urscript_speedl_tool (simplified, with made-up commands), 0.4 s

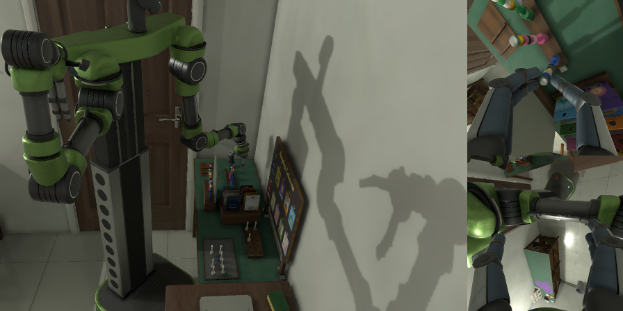R -393 463 908, 1 90 43, 8 42 -90, 126, tips 0 -75 146, 12 74 147, -12 74 147. L 128 1275 1774, -21 97 14, 80 25 -54, 17, tips 0 17 146, 12 -17 147, -12 -17 146. Base. Camera 2165, 5 56 82, 100 -9 0

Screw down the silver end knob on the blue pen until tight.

right: speedl(in_tool([0.000, 0.000, 0.000, 0.00, 0.00, 0.00]), a=5)
right: rq_move(0)
right: set_thumb([0.000, 0.000, 0.000])
right: set_index([0.000, 0.000, 0.000])
right: set_middle([0.000, 0.000, 0.000])
left: speedl(in_tool([0.010, -0.003, 0.000, 0.00, -0.46, -1.86]), a=5)
left: rq_move(222)
left: set_thumb([0.000, 0.000, 0.000])
left: set_index([0.000, 0.000, 0.000])
left: set_middle([0.000, 0.000, 0.000])
set_base([0.000, 0.000, 0.000])
